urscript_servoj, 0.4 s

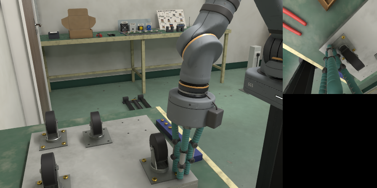R joints -46 31 33 114 -12 32 -80, 527 200 825, 10 0 -100, 100 0 10, 14. Torso joints 696. Base. Camera 754 651 1215, -26 -90 -36, -96 29 -2
servoj([-0.8084, 0.5476, 0.5718, 1.9921, -0.2036, 0.5633, -1.3986])
rq_move(226)
set_torso([0.696])
set_base([0.000, 0.000, 0.0000])

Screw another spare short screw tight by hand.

servoj([-0.9387, 0.6611, 0.6552, 1.8101, -0.3421, 0.7542, -0.4742])
rq_move(255)
set_base([0.000, 0.000, -0.0006])
